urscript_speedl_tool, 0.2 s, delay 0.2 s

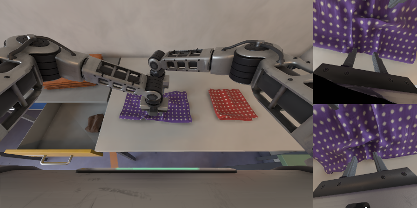R 4 474 374, 0 100 1, -100 -1 8, 46. L -7 473 249, 2 100 10, 100 -1 -9, 46. Base. Head 0 57. Camera 1326, 0 84 54, 100 0 0

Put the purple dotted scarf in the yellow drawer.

speedl(in_tool([-0.052, 0.002, 0.004, 0.00, 0.00, 0.00]), a=5) # right
rq_move(148) # right
speedl(in_tool([-0.019, 0.000, 0.002, 0.00, 0.00, 0.00]), a=5) # left
rq_move(149) # left
set_base([0.000, 0.000, 0.00])
set_head([0.00, 0.00])
